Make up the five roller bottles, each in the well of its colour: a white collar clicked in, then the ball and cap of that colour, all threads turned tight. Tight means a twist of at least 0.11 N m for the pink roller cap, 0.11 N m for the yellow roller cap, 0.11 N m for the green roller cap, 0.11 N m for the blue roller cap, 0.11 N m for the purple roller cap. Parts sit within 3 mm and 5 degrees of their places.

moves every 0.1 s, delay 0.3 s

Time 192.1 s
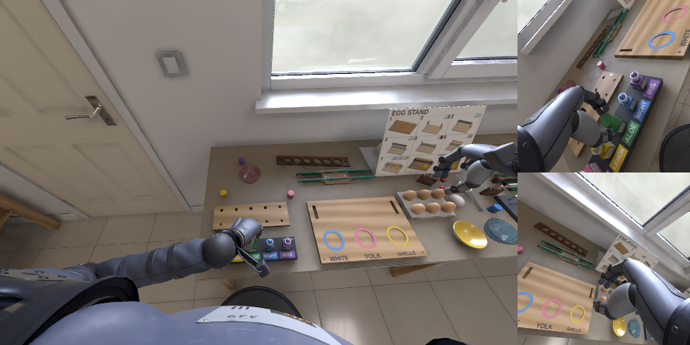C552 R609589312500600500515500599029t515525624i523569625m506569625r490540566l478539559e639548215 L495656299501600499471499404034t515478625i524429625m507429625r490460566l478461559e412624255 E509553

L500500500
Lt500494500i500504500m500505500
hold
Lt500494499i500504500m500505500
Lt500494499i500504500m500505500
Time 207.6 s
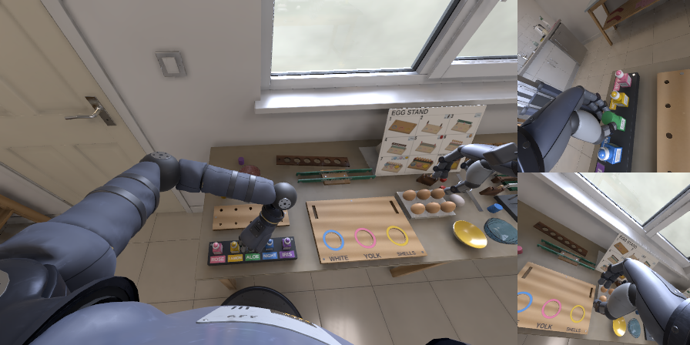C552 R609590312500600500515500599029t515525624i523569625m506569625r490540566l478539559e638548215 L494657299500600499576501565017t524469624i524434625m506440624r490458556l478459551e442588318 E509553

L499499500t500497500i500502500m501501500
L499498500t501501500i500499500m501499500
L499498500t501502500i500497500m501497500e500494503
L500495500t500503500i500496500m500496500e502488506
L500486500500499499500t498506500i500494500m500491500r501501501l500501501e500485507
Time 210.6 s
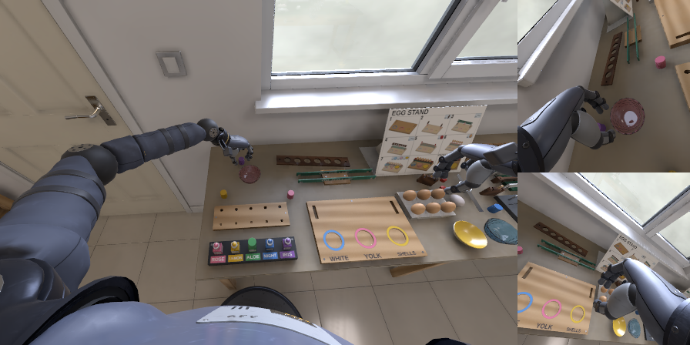C552 R609589312500600500515500599029t515525624i523569625m506569625r490540566l478539559e639548214 L481650385500600499426499432040t515481624i524425626m507426626r490459566l478461559e413577315 E509553

L498527522501475501500
L500518513501485501500
L500509505
L501502500501499501500
L500500499
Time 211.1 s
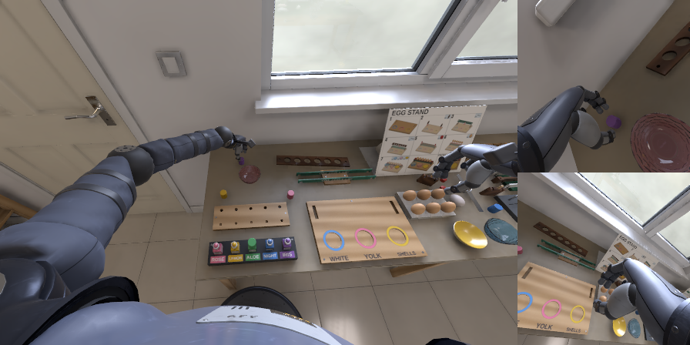C553 R609589312500600500515500599029t515525624i523569625m506569625r490540566l478539559e638548214 L479664401501600499478499402040t515481624i524425626m507426626r490459566l478461559e431584317 E509553

hold
hold
L499508501
L498516502
L499517502
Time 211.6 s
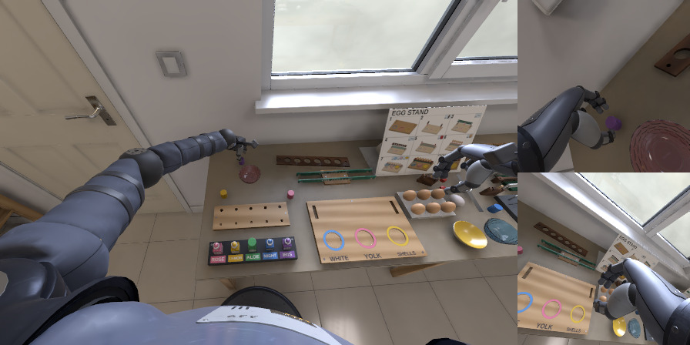C552 R609589312500600500515500599029t515525624i523569625m506569625r490540566l478539559e639548214 L479665402500600500481500402040t515481624i524425626m507426626r490459566l478461559e432585318 E509553

L500513501
L500508500500500501500
hold
L500500500500500500500
hold
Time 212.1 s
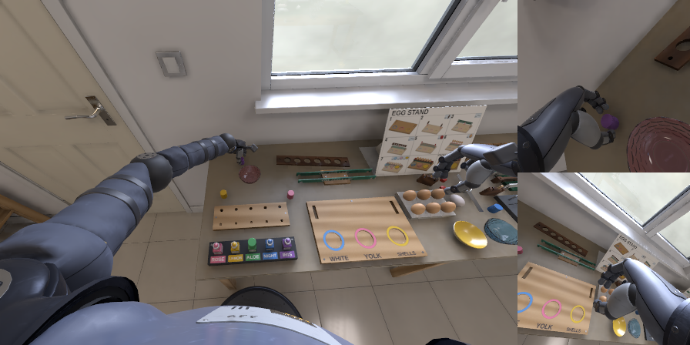C552 R609589312500600500515500599029t515525624i523569625m506569625r490540566l478539559e639548214 L478672403500600500481500402040t515481624i524425626m507426626r490459566l478461559e438589316 E509553

hold
Lt500496500i500505500m500505500
Lt500495500i500506500m500506500
Lt500495500i500506500m500506500
Lt500496500i500506500m500506500
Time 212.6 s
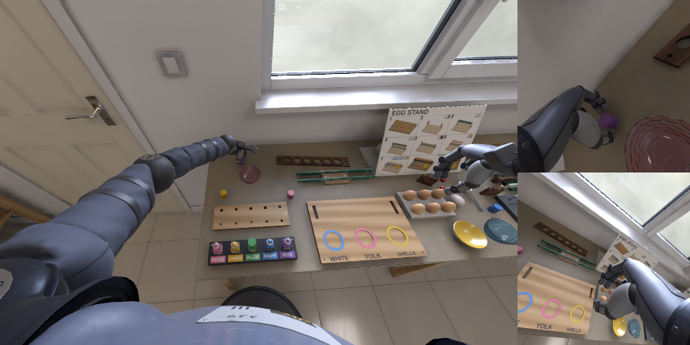C552 R609589312500600500515500599029t515525624i523569625m506569625r490540566l478539559e639548214 L478672403500600500481500402039t515480624i524426626m507427626r490459566l478461559e438589316 E509553

Lt500496500i500506500m500506500
Lt500496500i500506500m500506500
Lt500496500i500506500m500506500
Lt500501500i500506500m500501500
Lt500494499i499503499m500503498
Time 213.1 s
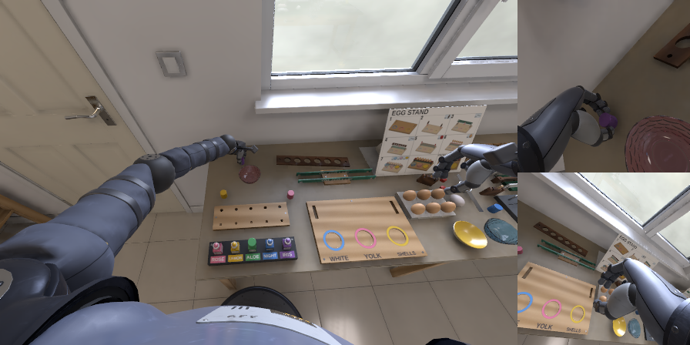C552 R609589312500600500515500599029t515525624i523569625m506569625r490540566l478539559e639548214 L478672403500600500481500402023t515474625i524436626m507436626r490459566l478461559e438589317 E509553

L499500500t501485496i498505498m499506497r500500498l501500498
Lt502478494i498507497m499509496r500500497
Lt501483495i499506497m499507497l501500497
L500498500i499508497m500508497r500500497
L501490498r500500497l501500497
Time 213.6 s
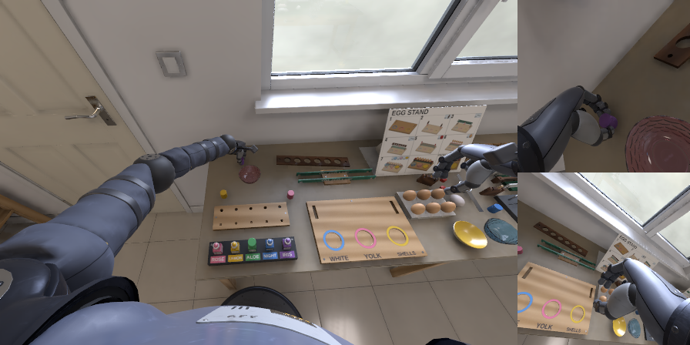C552 R609589312500600500515500599029t515525624i523569625m506569625r490540566l478539559e639548214 L478672403500600500481500402020t515473624i524438626m506438625r490459564l479461558e438589317 E509553

L502479496
L505469488r500500497l500500498
L509463478l500500498e466480502
L513463469t501483496i498509498m500509497r500499497l500500498
L517469462t501481494i498510497m500510496l500499498
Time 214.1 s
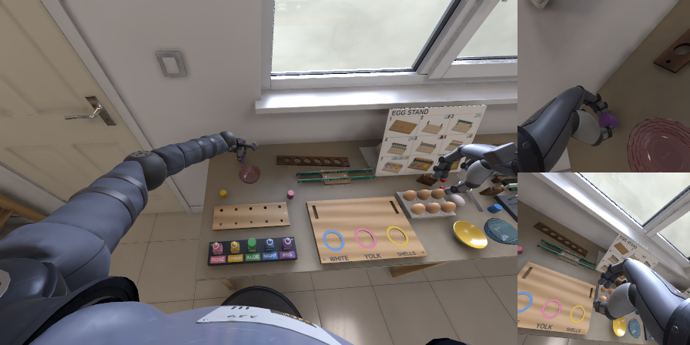C553 R609589312500600500515500599029t515525624i523569625m506569625r490540566l478539559e639548214 L479664400500600500481500402019t515472624i524438625m506438625r490459560l479461554e430585317 E509553

L520479457t501479494i498511497m499511496
L521486454t501478493m499511495r499499498
L522493452l500499499
L522497452499499500500t502478493r500499499e498504497
L522499451e502506498
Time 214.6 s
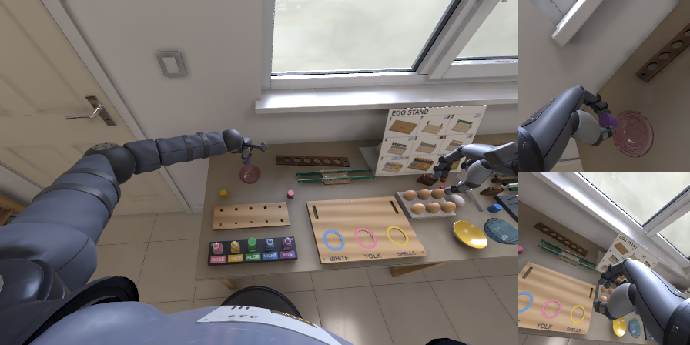C552 R609589312500600500515500599029t515525624i523569625m506569625r490540566l478539559e639548214 L489649380500600500481500402019t515472624i524438626m506438626r490458557l479460552e417580315 E509553

L522498451e504508498
L522498452e508510499
L522498453e511511499
L521499452e514512499
L521499451e518513499
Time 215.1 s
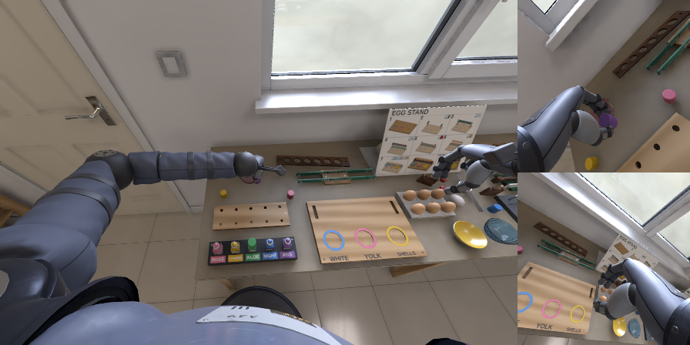C552 R609589312500600500515500599029t515525624i523569625m506569625r490540566l478539559e639548214 L501648353500600500482500402019t515472624i524438626m506438625r490458556l478459551e418584314 E509553

L522498452e521514499
L522498452e525515498
L522498452500499500500e528516497
L521498453e530517495
L521498454e532517493
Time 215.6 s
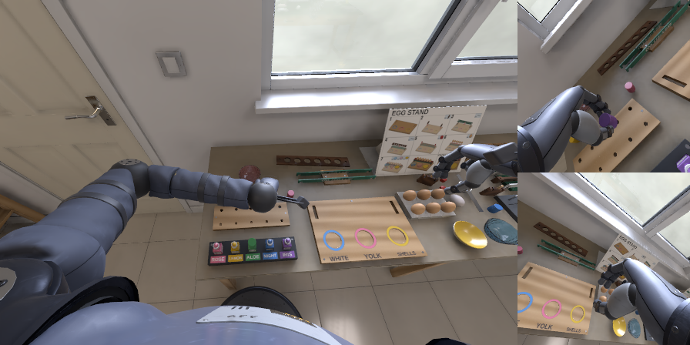C552 R609589312500600500515500599029t515525624i523569625m506569625r490540566l478539559e639548214 L513647326500600500482500402019t515472624i524438626m506438625r490458556l478459551e428591313 E509553

L519499457e532516492
L515499466
L510499477
L505500489
L501500497
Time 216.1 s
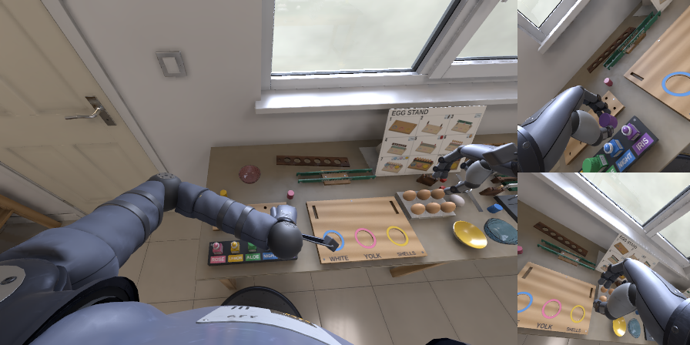C552 R609590312500600500515500599029t515525624i523569625m506569625r490540566l478539559e639548215 L523646303500600500483500402019t515472624i524438626m506438625r490458556l478459551e445600310 E509553

hold
hold
L500508501499500499500
L499515502
L499517502
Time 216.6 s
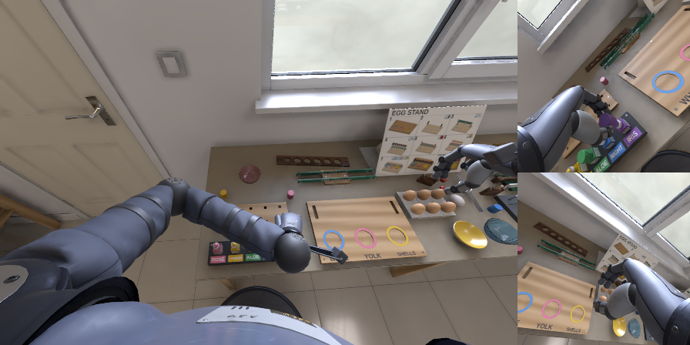C552 R609589312500600500515500599029t515525624i523569625m506569625r490540566l478539559e639548214 L525646300500600500482500402019t515472624i524438626m506438625r490458556l478459551e447601308 E509553

L499516501
L499515500500500499500e498502498
L500513499
L500507500
hold
